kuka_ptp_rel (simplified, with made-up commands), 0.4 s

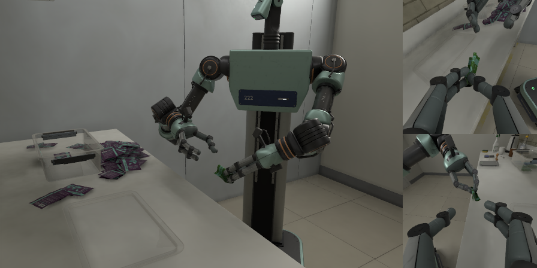R joints 8 30 120 73 -68 56, 533 -159 174, 52 74 -42, 82 -57 0, 52, tips 0 -35 146, 12 34 146, -12 34 146. L joints 44 -12 66 49 -98 -2, 610 -59 139, -3 -84 -54, -93 22 -28, 0, tips 0 4 146, 12 -9 150, -12 -9 148. Torso joints 596. Camera 1432 64 477, -94 -24 -26, -25 97 0

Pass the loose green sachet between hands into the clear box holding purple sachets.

R: PTP_REL {A1 0.81, A2 -3.29, A3 -1.05, A4 -2.36, A5 -1.72, A6 -1.00}
R: GRIP(52.4)
L: PTP_REL {A1 -0.65, A2 0.44, A3 2.58, A4 1.67, A5 -0.40, A6 2.47}
L: SET_thumb({thumb_x 0.0, thumb_y 2.7, thumb_z 1.7})
L: SET_index({index_x 0.0, index_y -2.2, index_z 1.8})
L: SET_middle({middle_x 0.0, middle_y -2.2, middle_z 0.9})
